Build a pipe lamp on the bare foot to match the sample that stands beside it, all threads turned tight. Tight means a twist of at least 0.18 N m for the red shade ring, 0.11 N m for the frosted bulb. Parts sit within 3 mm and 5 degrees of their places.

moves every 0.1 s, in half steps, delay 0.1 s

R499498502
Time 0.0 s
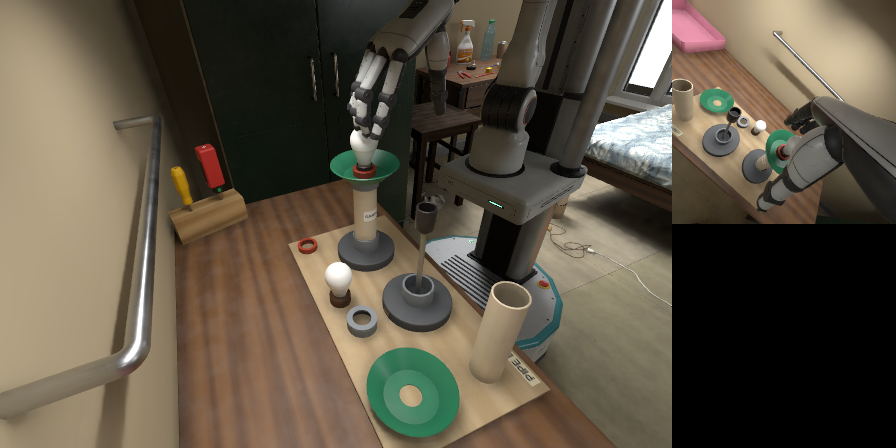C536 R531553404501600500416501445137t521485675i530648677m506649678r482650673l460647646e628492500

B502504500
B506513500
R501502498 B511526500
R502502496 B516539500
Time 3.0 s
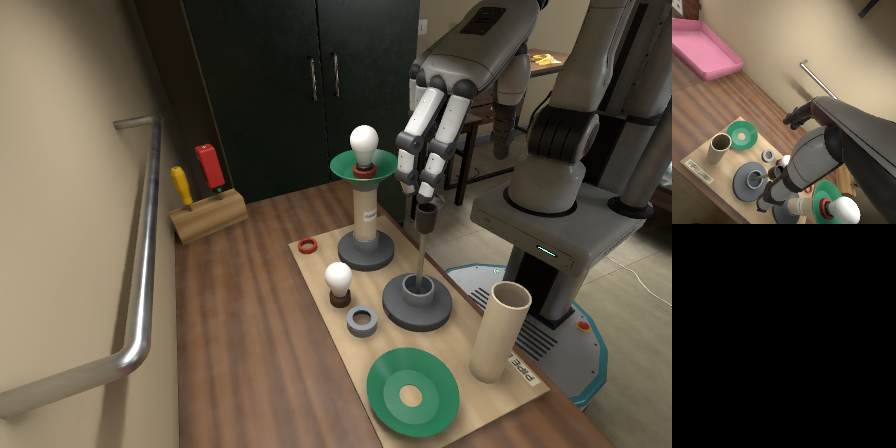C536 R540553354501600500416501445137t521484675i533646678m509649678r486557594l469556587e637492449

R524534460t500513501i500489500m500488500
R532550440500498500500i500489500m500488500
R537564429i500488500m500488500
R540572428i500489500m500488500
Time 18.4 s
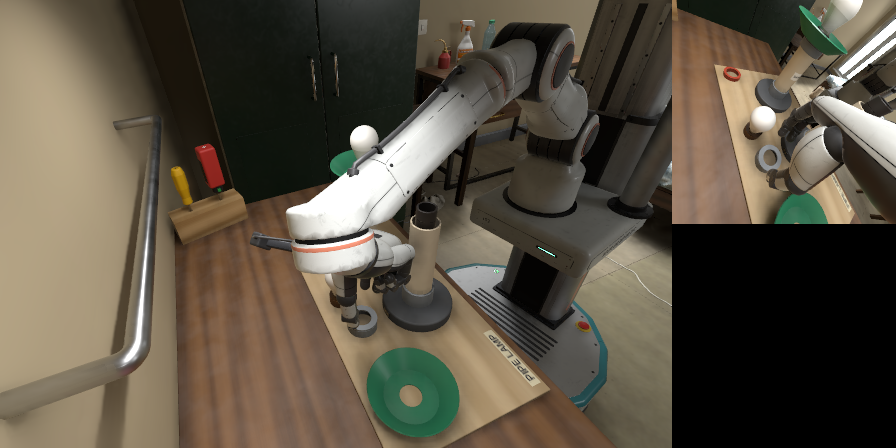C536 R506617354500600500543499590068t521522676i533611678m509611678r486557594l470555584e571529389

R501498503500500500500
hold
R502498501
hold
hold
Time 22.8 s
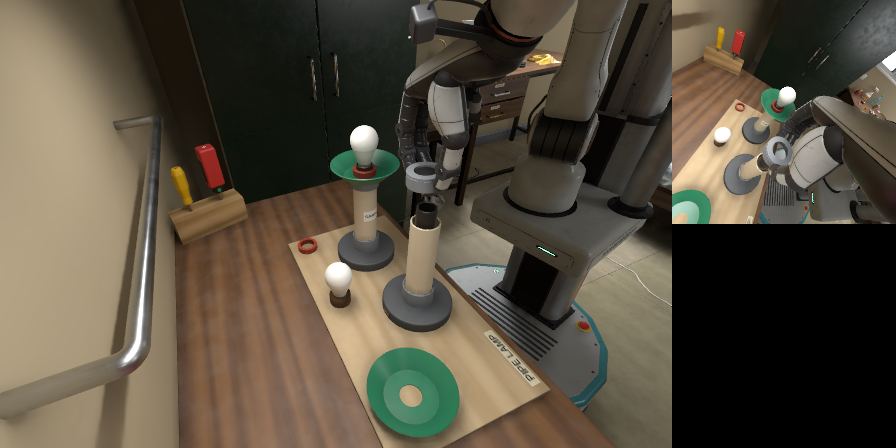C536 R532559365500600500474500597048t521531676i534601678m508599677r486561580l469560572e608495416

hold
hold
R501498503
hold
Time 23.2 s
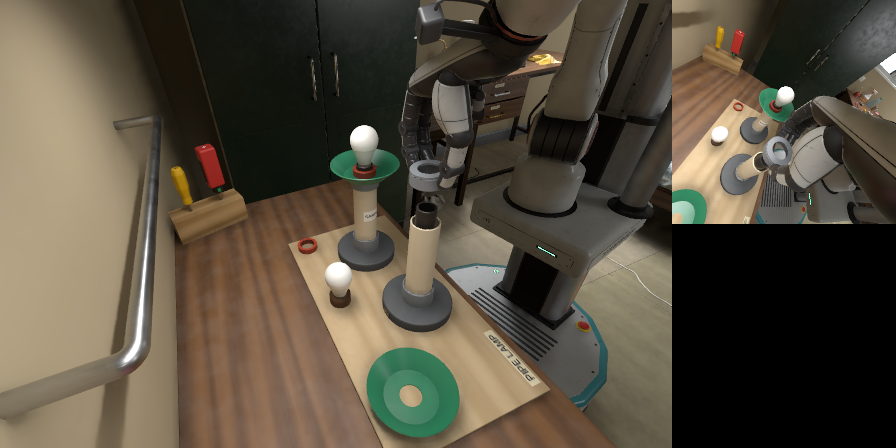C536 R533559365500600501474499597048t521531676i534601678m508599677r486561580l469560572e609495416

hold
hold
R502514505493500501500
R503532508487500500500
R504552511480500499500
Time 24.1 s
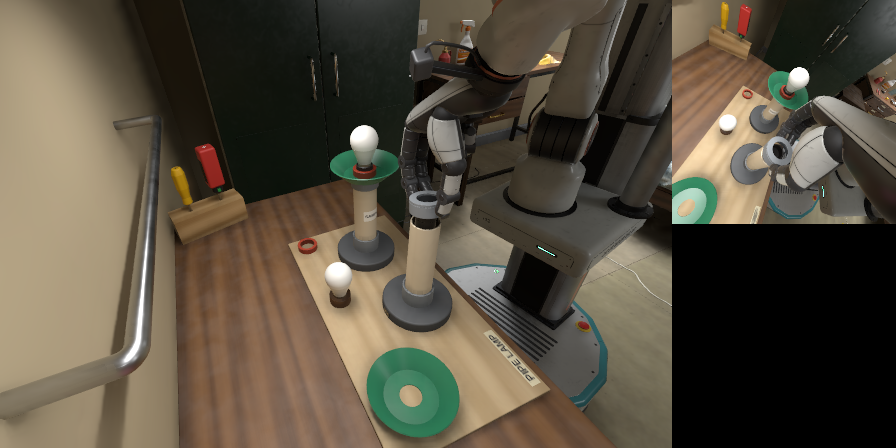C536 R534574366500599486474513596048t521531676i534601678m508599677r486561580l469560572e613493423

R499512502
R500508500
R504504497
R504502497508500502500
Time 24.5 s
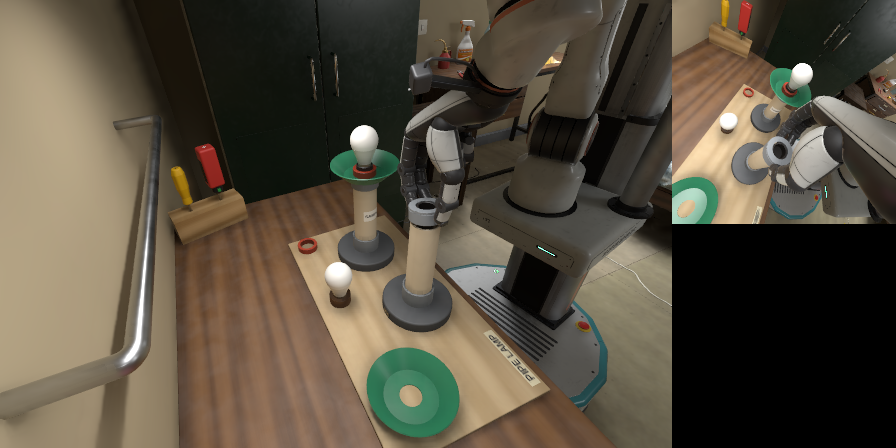C536 R534576366500599486474513596048t521531676i534601678m508599677r486561580l469560572e613493423

R502502496516500503500
R503502495520500505500
R502502496520500505500
R501502498512498503500
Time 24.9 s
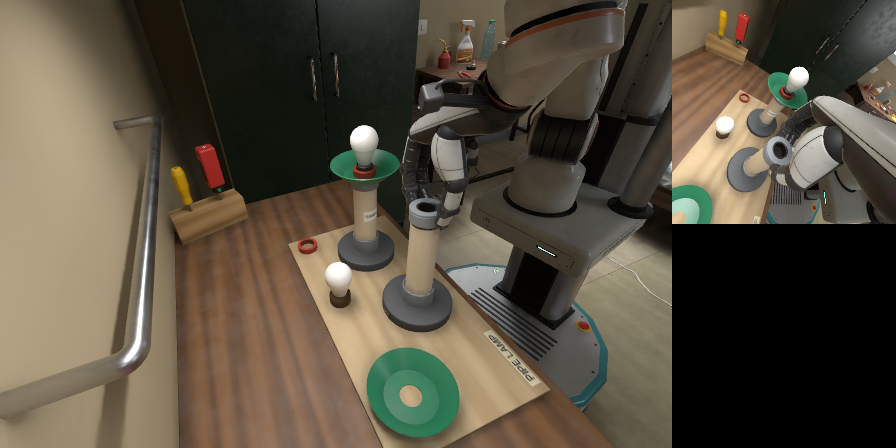C536 R534576365497600498474501596048t521531676i534602678m508599677r486561580l469560572e611494419

Rm500487496
R501498503500500500500
hold
hold
R501502503
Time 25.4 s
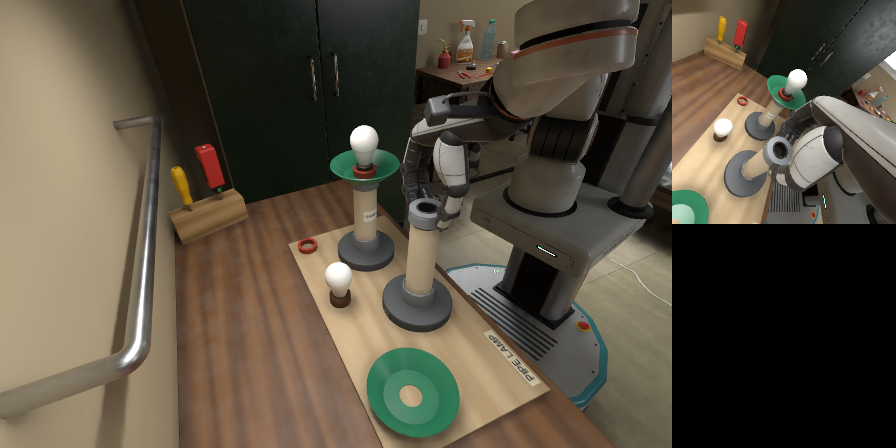C536 R534576365496600502473497596048t521531676i534602678m508599677r486561580l469560572e610495416

R501506503
R501508503
R501506503
hold
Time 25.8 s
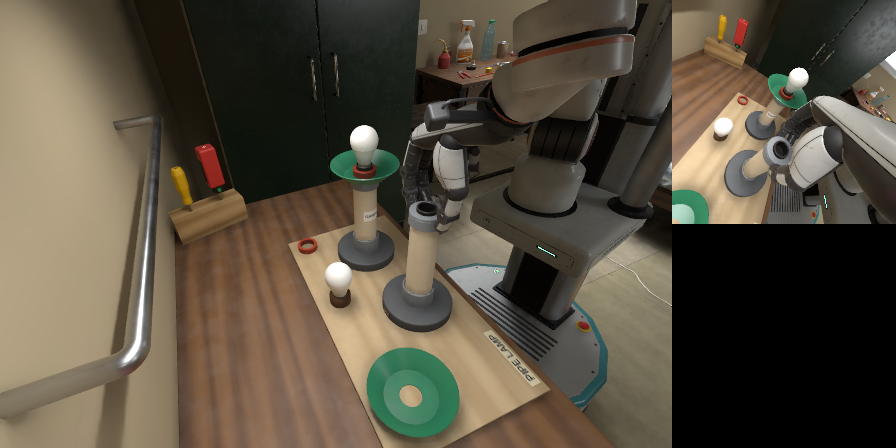C536 R534578365496600502473497596048t521531676i534602678m508599677r486561580l469560572e610495416

hold
hold
R499508502
R499518502
R500522504
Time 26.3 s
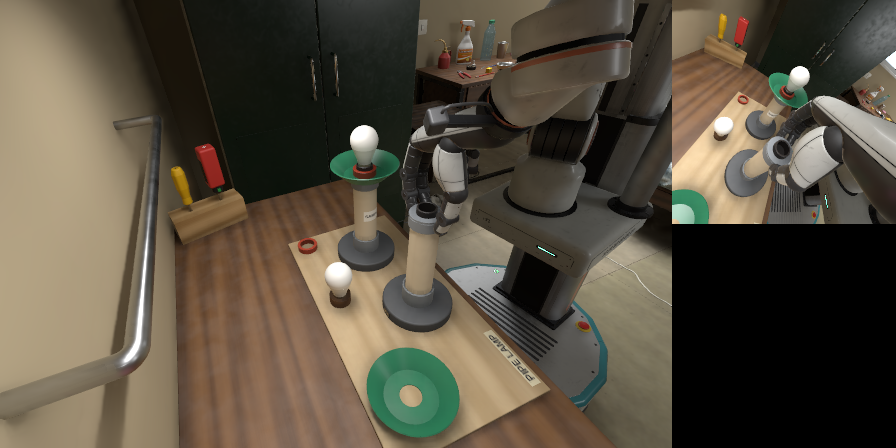C536 R534580365496600502473497596048t521531676i534602678m508599677r486561580l469560572e610495416

R501516503
R501508503
hold
hold
Rt503527493i497483496m500490497
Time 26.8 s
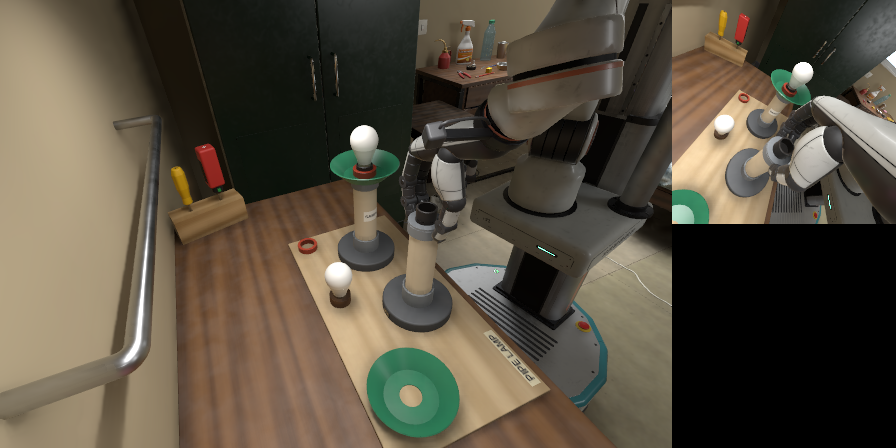C536 R534583366496600502473497596048t521531676i534602678m508599677r486561580l469560572e609495415

Rt501509498i499494499m500497499
Rt500499500i500501500m500501500
Rt500499500i500501500m500501500
Rt500499500i500502500m500502500
Rt500499500i500502500m500502500
Rt500495500i500505500m500506500r500499502l500499502
Rm500506500r500498506
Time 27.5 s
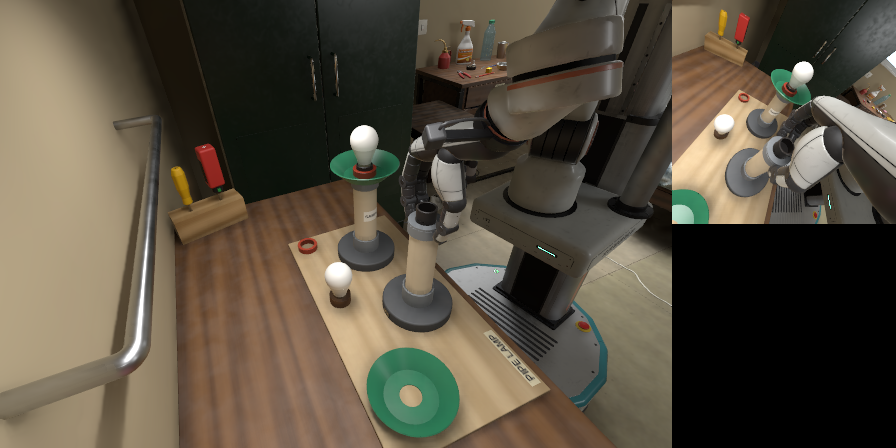C536 R534583366496600502473497596054t521528676i534605679m508602677r486561580l469560572e609495415

Rt500498500i500502499r500498505l501497507
Rr500498509l501499504
R501496503i499499500l501498507
R502482501r500499506l501499506
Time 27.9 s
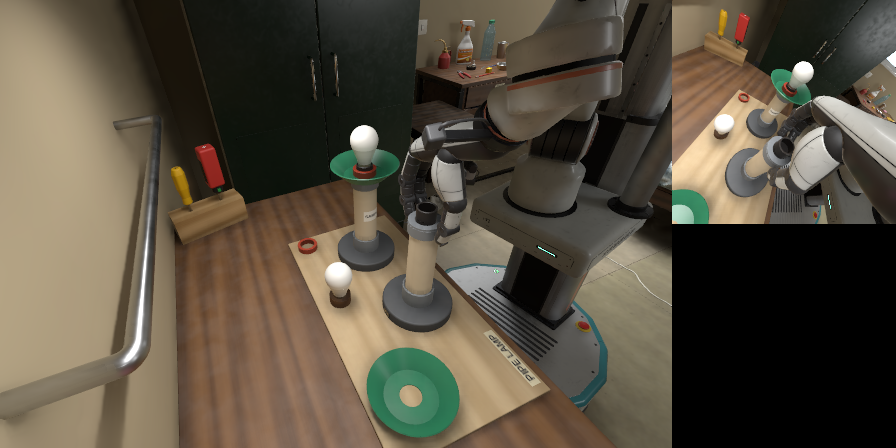C536 R534583366496600502473497596062t521524676i534608678m508608677r486558587l469557578e609495415

R498466499l501498504
R484458497498498499500m501500501r500500502l500500502
R464460491496494498500t500503501i500497500m501498501l500500501
R435480477489486495500t500508500i500491500m500493500
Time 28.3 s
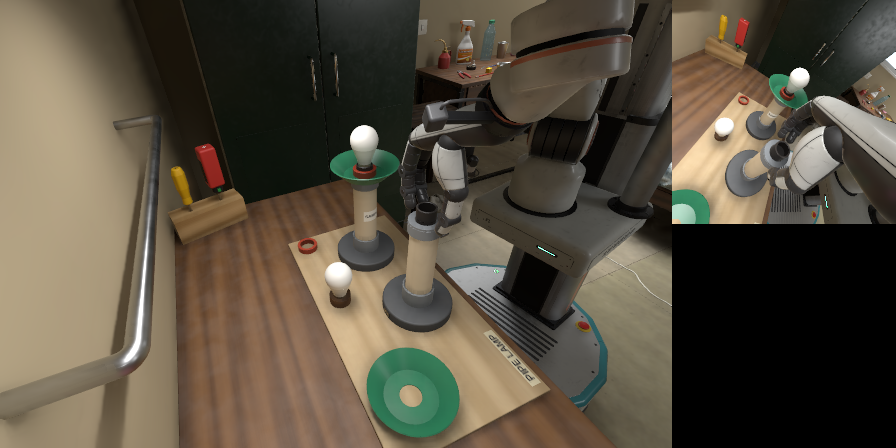C536 R533577365496600501472498596062t521525676i533607678m509608678r486557593l470555584e609495416

R412506461481480493500t500512500i500487500m500487500
R409534449476478490500t500512500i500487500m500488500
R420556441471478486500t500510500i500494500m500489500
R443576439471480486500t500503500i500495500m500494500
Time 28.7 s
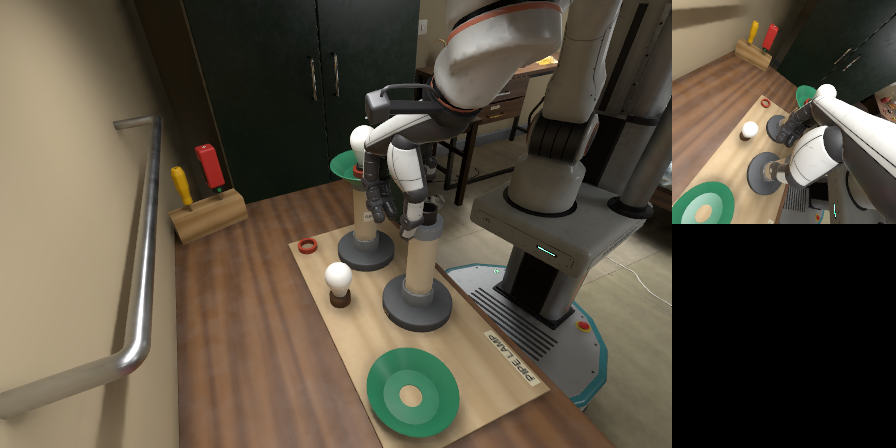C536 R517578356504599490461511591037t521537677i533594678m509595678r486557594l470555584e601498411

R467588444470484488500t500504500
R491598446472488489500t500503499i500497499m500498499
R506600452478490491500t501510497i500495498m500495498r500500497l501501497
R514594458483492494500t500501500i500499500m500499500r499500500l501500500
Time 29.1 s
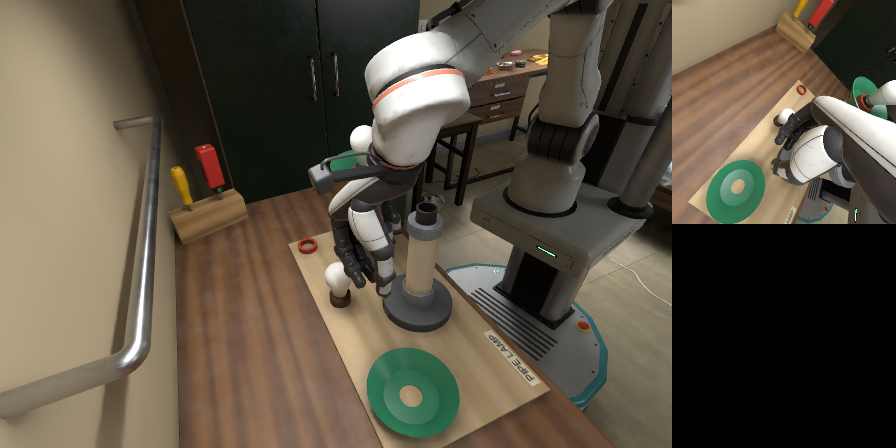C536 R509597342519594473453533582025t521543677i533589678m509589678r486557594l470555584e591504405

R517580466488494497500t500504500i500498500m500499500r500500499l500500499
R514558476t500507499i499497500m500497499r500500496l500501497
R512534486496500500500t500498501i500502501m500502501r500500501l500500501
R507514495m500503501
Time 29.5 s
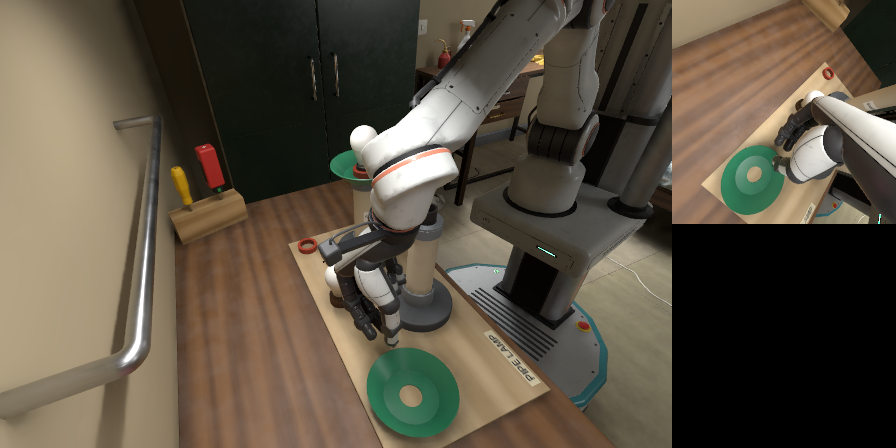C536 R512614334524591467450541577015t522550675i533585677m509586677r486557591l470556582e588508401

Ri501504500
hold
Rt500499500
hold
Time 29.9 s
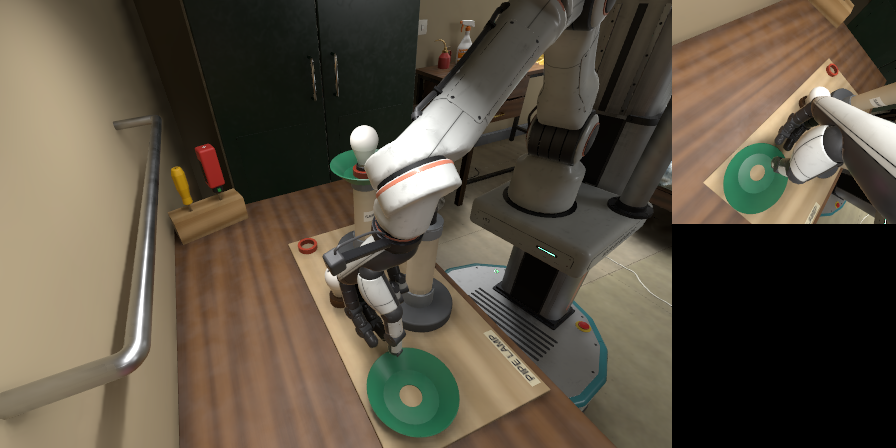C536 R513616333524591465451542576023t521545677i534589678m509589678r486557594l470556584e588508401

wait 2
R501512503499498502500
R501528503
R501542503
R499546502
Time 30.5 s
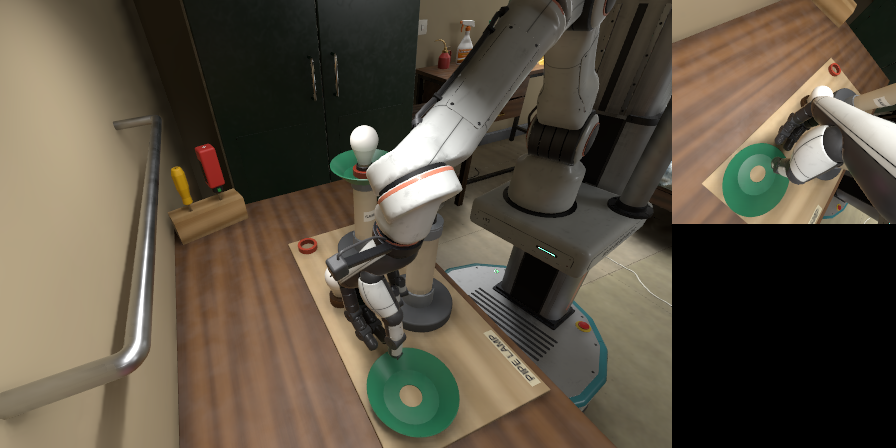C536 R513619333524591466450542576024t521544677i534589678m509589678r486557594l470556584e587508400

R501538503
R501524503
R501510503
hold
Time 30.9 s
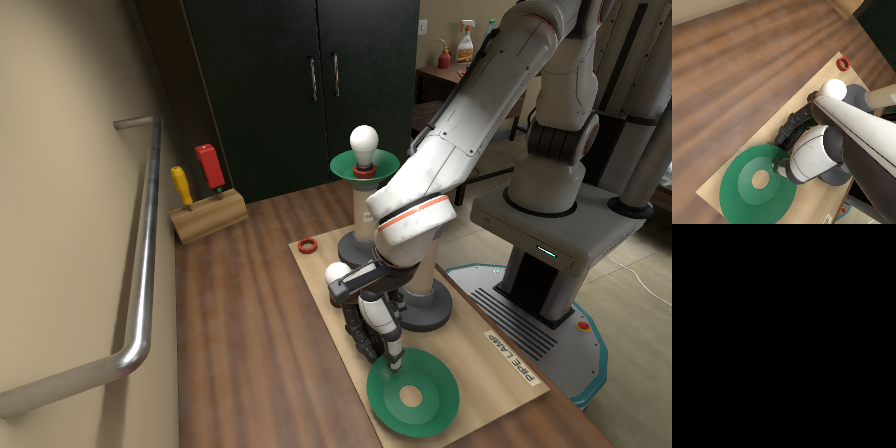C536 R513628333524591465450542576024t521544677i534589678m509589678r486557594l470556584e585511398

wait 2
Ri500500501
Rt500505500i500497501m500495500
Ri500496500
R502500501t500505500i500494500m500495500
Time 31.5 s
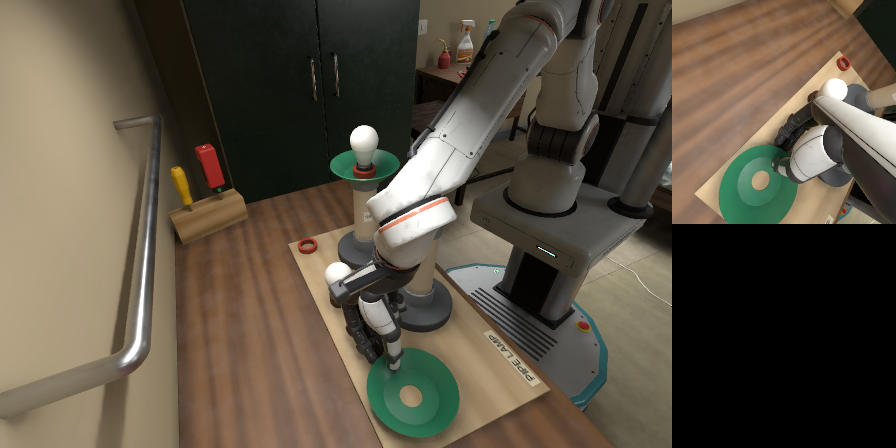C536 R513628333524591465450542576019t522547677i534587678m509586678r486557594l470556584e585511398

Rt500505500i500494500m500495500
Rt500504500i500494500m500495500
Rt500505500i500494500m500495500
Rt500505500i500494500m500495500
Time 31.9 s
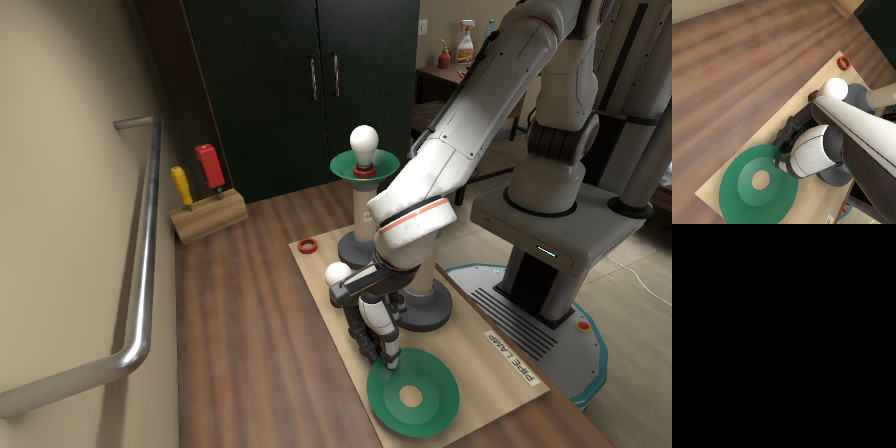C536 R513629333524591465450542576006t522553677i534580678m509580678r486557594l470556584e585511398

Rt500505500i500494500m500495500
R499496502496500498500t500506497i499496498m500497498
R498490504492500494500t502522491i497489495m499491494r500500497l501500497
R499480506486500488500t504536484i495483492m498485491r500500496l501501496
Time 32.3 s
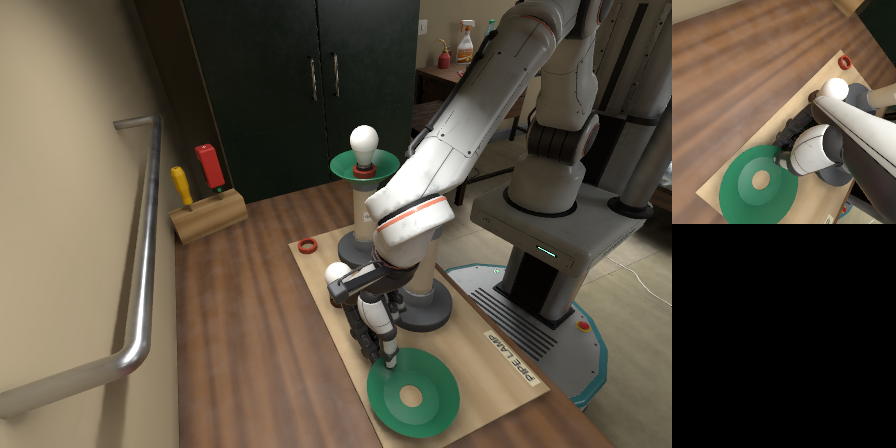C536 R513628333525590464450544575000t522556676i534575678m509576678r486557594l470556584e585510399

R497470510475500483500t505539481i495481491m498483490r500500496
R495464511469500481500t505538482m499483491r500500496l501501496
R495460511469500478500i496481491r500500496
R495442511473496482500r500501496l500501497
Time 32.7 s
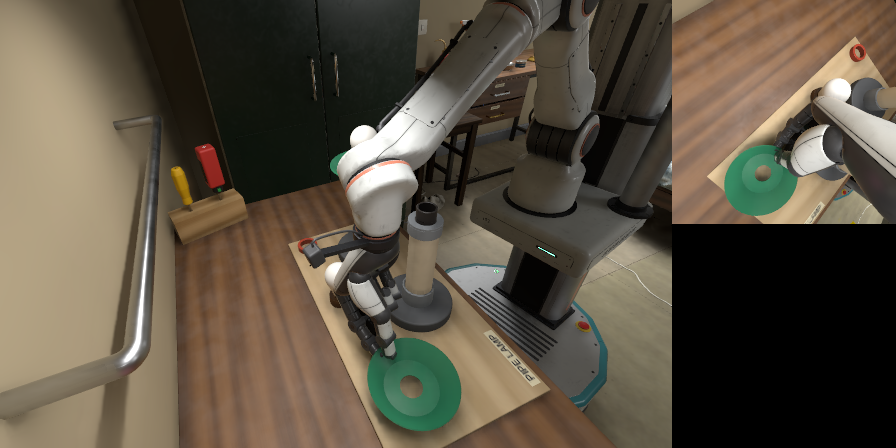C536 R513622333535578449457563565000t521558676i533574678m509575676r486557588l470557579e584508405

R495420515485486490500r500501496l500501497
R496400522494478495500
R496392527496470494500i495482492r500501496l500501497
R494388530495464493500
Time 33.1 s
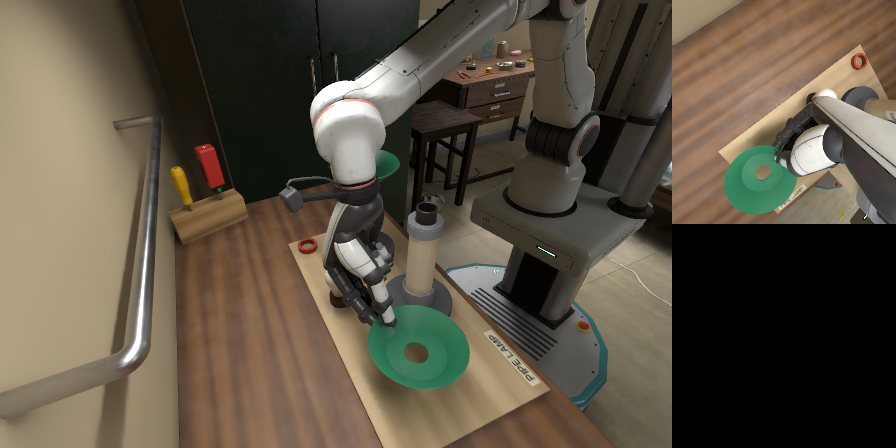C536 R512603337547570446455572554000t522558676i534574677m510575677r486558583l470558575e584506411

R493388532495460491500
R495390538496458489500r499502498l500501499
R498394541495456487500
R499410551495456487500
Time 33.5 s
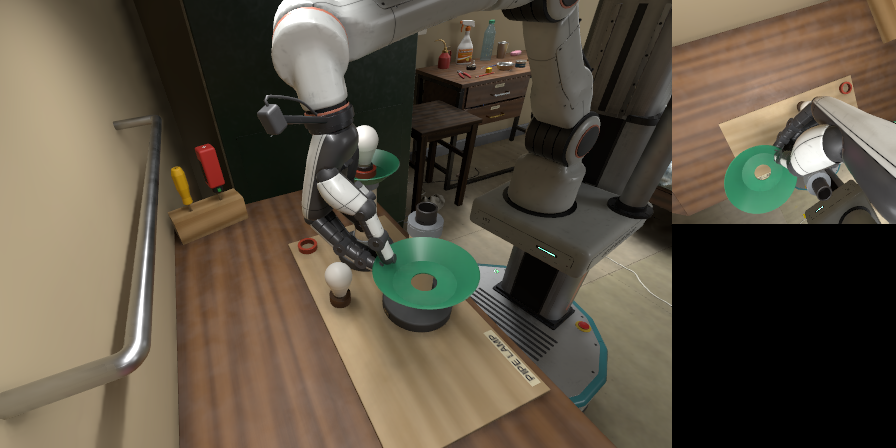C536 R512579345565565461446576537000t521558676i532575678m510575677r486560580l469559573e582506413

R505432563495456487500
R509462569497456487500
R511492568498460490500
R511510554501470494500
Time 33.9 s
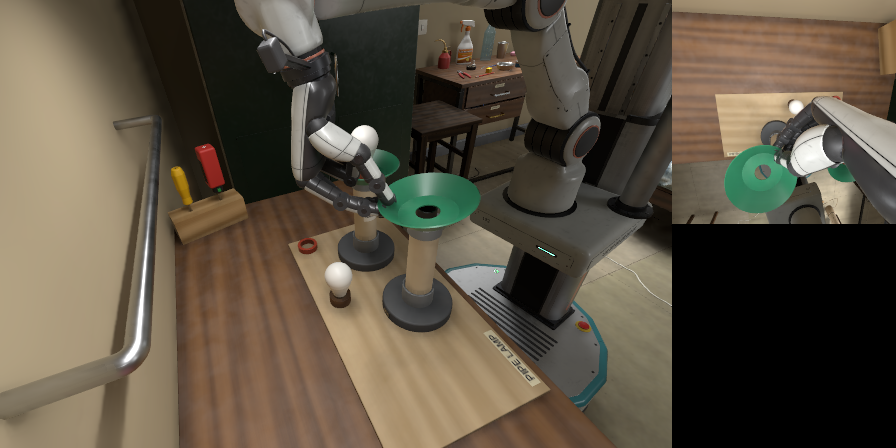C536 R513567359578559482443580517000t521558676i532575678m510575676r486560580l469560573e577509414

R510512538502480496500
R507508521501488498500
hold
hold
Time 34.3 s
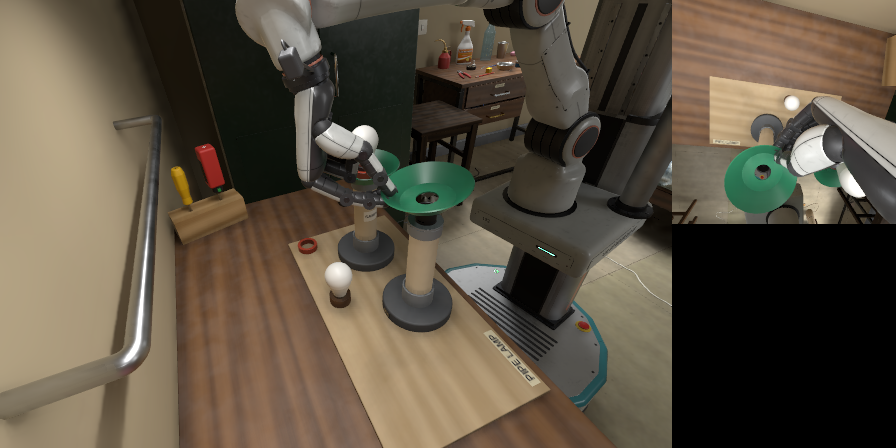C536 R515569367581558493443582510000t521558676i532575678m510575677r486560580l469560573e577508416

hold
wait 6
R504498502
hold
hold
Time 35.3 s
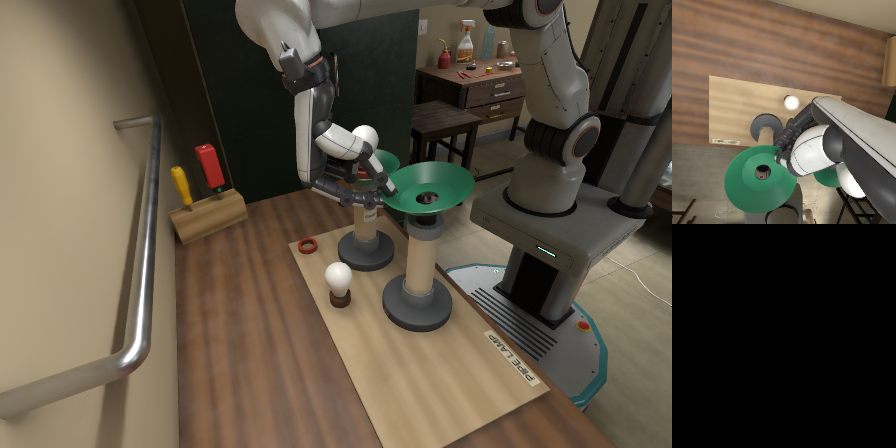C536 R515569367581558493443582510000t521558676i532575678m510575677r486560580l469560573e577508416

R502498501
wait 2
R501500503497500501500
R503504504494502504500
R502508505494502504500
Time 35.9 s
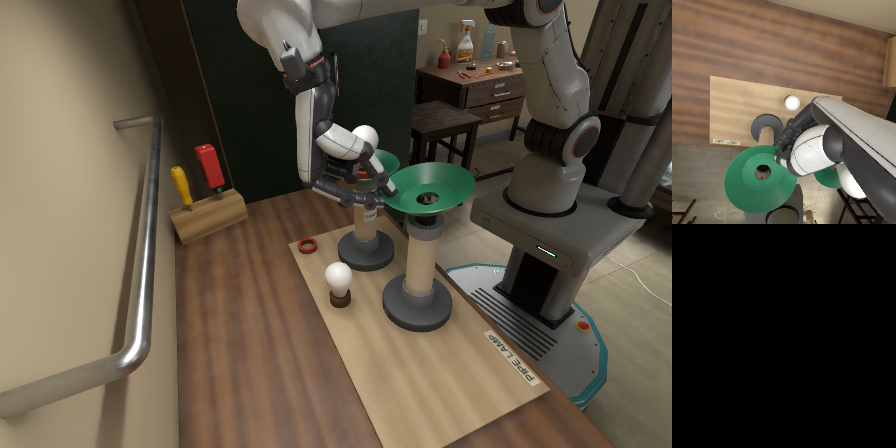C536 R515570367581558492443581509000t521558676i532575678m510575676r486560580l469560573e577508416

R503510504495502502500
R501512503
R503510504499500502500
R503510504
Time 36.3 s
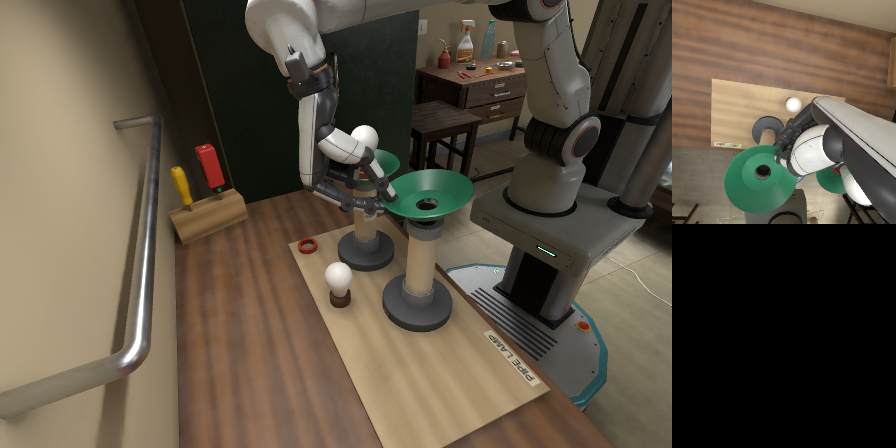C536 R515572367580559490442581507000t521558676i532575678m510575676r486560580l469560573e579506418

R504508502
R504506500501500507500
R506504501501500512500
R508504502501500516500
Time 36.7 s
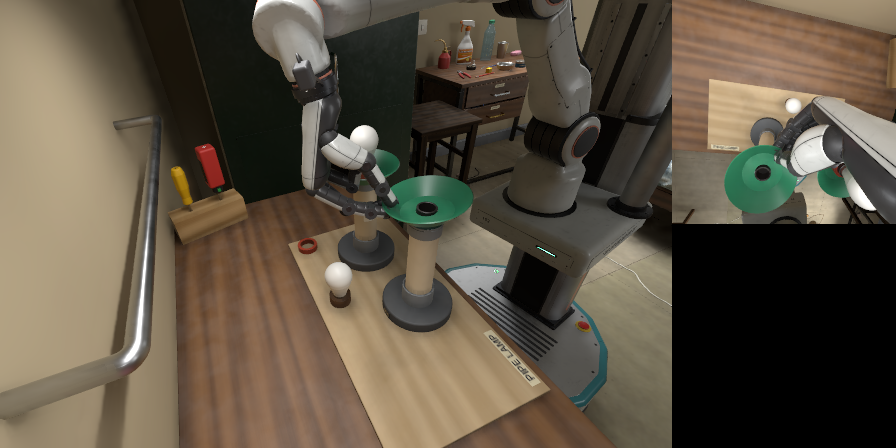C536 R516575367578562490439579507000t521558676i532575678m510575676r486560580l469560573e581505418

R506506501502500519500
R507502499502500514500
R504500500501502512500
hold
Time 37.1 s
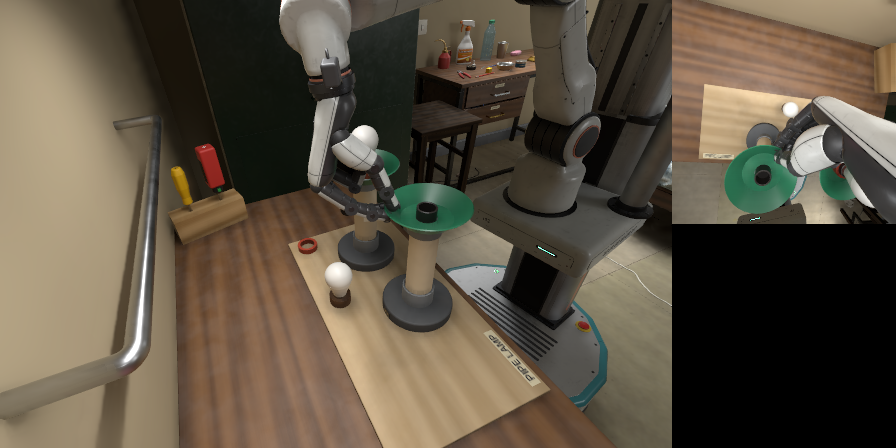C536 R517576367571570491431572508000t521558676i532575678m510575676r486560580l469560573e587501420

R504498502501500503500
hold
hold
hold
